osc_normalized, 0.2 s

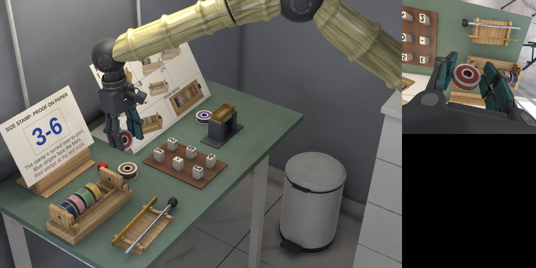R 914 -333 204, -12 12 -99, 69 72 0, 55. Camera 754 986 1153, -2 -81 -58, -100 3 0

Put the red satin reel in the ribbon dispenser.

[0.053, 0.014, -0.015, -0.061, -0.047, -0.215, 0.20]
